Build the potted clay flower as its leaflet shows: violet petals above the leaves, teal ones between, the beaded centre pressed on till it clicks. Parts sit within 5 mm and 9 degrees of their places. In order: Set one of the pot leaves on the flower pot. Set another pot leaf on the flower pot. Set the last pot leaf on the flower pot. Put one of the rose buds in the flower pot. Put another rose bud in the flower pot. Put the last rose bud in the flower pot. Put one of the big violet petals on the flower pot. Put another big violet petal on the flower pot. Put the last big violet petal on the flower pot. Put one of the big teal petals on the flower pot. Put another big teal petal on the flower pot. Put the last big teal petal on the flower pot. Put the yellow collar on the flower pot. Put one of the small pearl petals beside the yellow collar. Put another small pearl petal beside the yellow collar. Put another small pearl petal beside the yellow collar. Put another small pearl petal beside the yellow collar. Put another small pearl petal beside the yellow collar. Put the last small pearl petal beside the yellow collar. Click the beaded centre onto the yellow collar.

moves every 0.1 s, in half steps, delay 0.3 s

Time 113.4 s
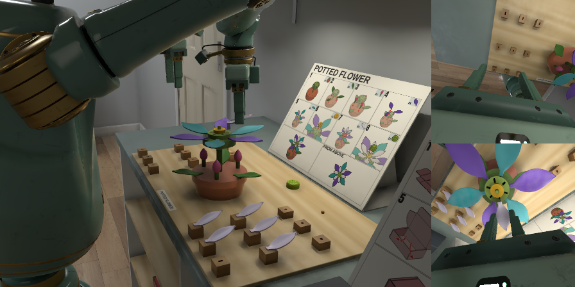C519 R514561470504600500516500599026e512487401 L472552534500600500537500407070e413513573

R499508498
R502508499
R502508499
R499508498
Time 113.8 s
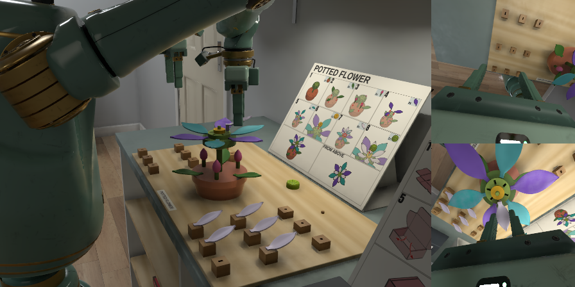C519 R514563470502600496516503599026e512488403 L472552534500600500537500407070e413513573

R499508498
hold
hold
hold
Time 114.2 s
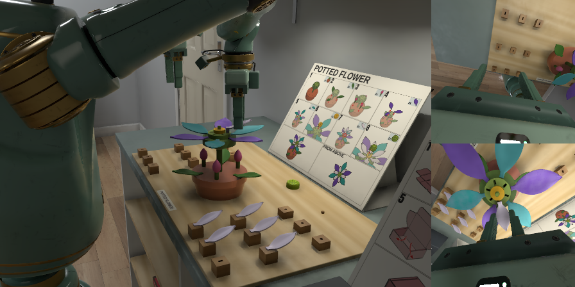C519 R514565470502600496516503599026e512489403 L472552534500600500537500407070e413513573

R498504501498500497500
R498508501
R498508501498500497500
R500504500499500498510
R500500500500500500508
